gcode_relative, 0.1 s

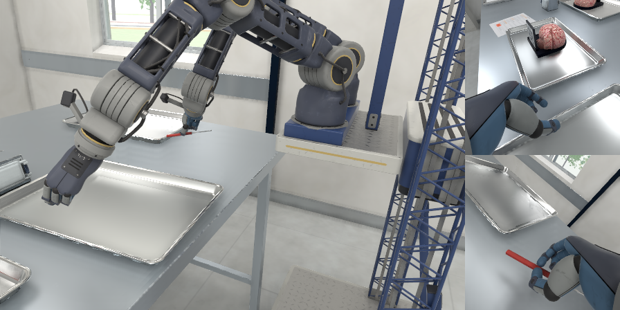R 608 218 68, 29 9 -95, 29 -96 0, 1, tips 15 27 91, 16 44 92, 6 37 55, -8 35 49. L 542 737 124, 58 -27 -77, 5 -93 37, 16, tips 13 -19 105, 13 -60 105, 5 -37 62, -9 -34 56. Camera 38 1111 436, 37 -84 -38, -91 -42 4

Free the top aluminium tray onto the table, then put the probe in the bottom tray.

T1 G91 G1 X20.1 Y-10.9 Z-0.2 A0.0 B0.1 C1.1 S0.2
T2 G91 G1 X0.0 Y0.0 Z0.0 A0.0 B0.0 C0.0 S16.8
